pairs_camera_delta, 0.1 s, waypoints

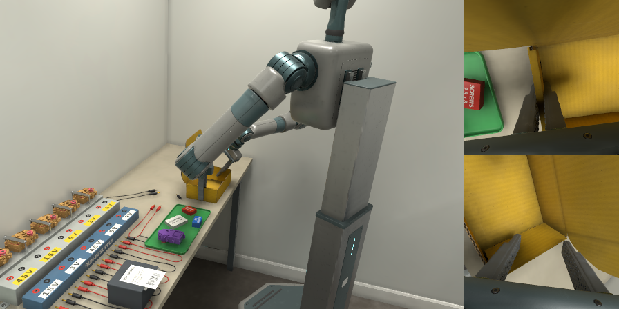R -89 65 1911, -55 64 54, -58 -76 31, 73. L -138 191 1736, -8 92 37, 28 -34 90, 9. Base. Camera 860, 7 -92 -38

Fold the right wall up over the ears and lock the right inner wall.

R: position x=+1 y=+8 z=+14 rotation rx=+5.5 ry=-4.5 rz=-4.6 grip=-1 | L: position x=+0 y=+11 z=+3 rotation rx=+0.0 ry=+0.4 rz=-0.5 grip=-9 | base forward=+0 left=+0 turn_left=+0.0
